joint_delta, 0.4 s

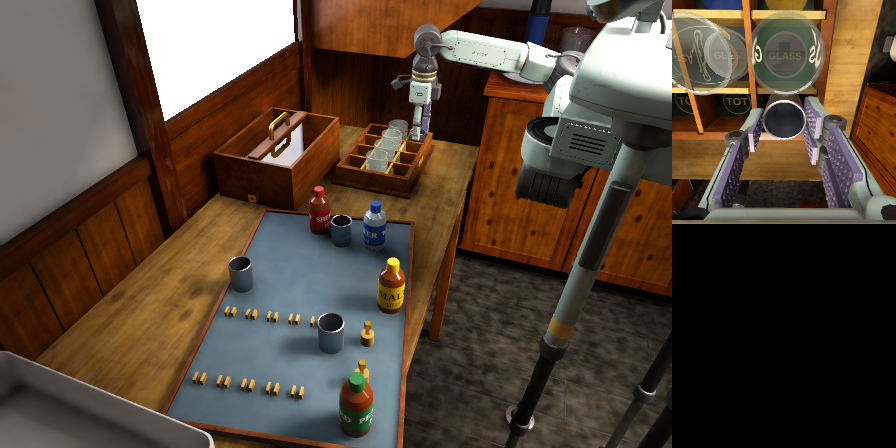R joints 86 105 -75 109 -71 99 15, 616 -212 75, 0 0 -100, 21 -98 0, 42. Torso joints 584. Base. Camera 120 952 665, 45 -67 -59, -83 -55 -1

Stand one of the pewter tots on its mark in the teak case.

R500500500501500500500515 B500500500
